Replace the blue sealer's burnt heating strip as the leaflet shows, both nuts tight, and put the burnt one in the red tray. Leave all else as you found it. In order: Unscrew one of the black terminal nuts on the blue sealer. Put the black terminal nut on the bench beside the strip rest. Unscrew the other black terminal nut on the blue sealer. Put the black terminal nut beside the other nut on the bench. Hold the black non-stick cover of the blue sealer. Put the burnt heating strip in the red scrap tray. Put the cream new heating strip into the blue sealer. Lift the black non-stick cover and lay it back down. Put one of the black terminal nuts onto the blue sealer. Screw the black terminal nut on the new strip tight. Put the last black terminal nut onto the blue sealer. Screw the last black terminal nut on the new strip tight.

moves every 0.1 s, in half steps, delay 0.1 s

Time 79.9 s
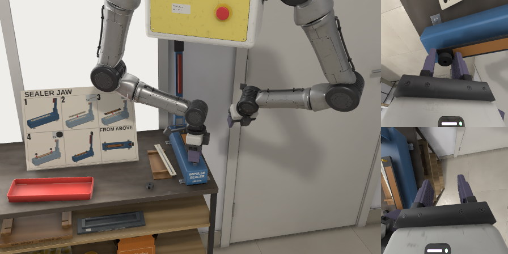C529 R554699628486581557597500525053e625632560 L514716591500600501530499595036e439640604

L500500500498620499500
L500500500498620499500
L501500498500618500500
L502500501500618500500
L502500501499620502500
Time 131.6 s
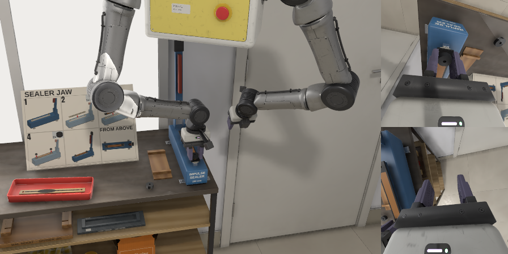C529 R554703632487582556597500522052e622633563 L513715591500600500401500484026e441642567

L503502500500614500500e483502587
L503502497500614500500
L503502497498614499500
L503502497498612499500
L503502497500612500500e506494585
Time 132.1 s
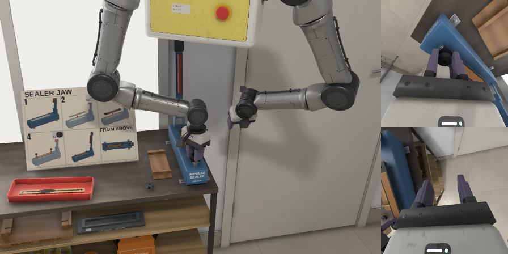C529 R555703632487581557597500522052e622633563 L514716591500600500434500575026e437642588

L503502497500614500500
L503502497498614499500
L503502497498614499500
L501502496500614500500
L501502496500612500500e532482575
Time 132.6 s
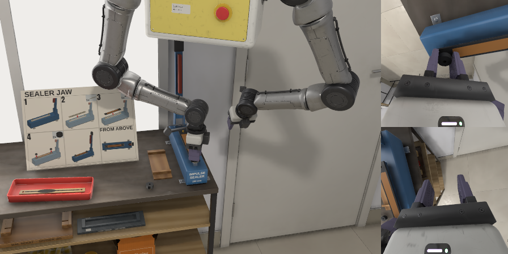C529 R554703632487582556597500522052e622633563 L514716591500600500529500596026e440640608

L500502497498612499500
L500502497500614500500
L500502497500614500500
L500502497500612500500
L500502497500612500500
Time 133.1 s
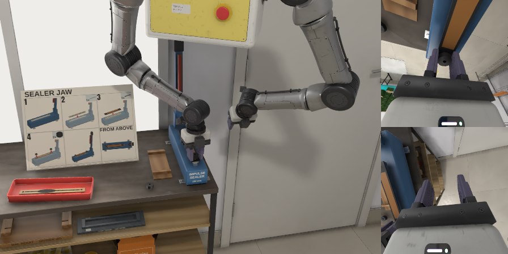C529 R555703632487581557597500522052e622633563 L514716591500600500597500526026e449635626

L500502497500612500500
L498502499500604500500e541480536
L498500499500568500500
hold
hold
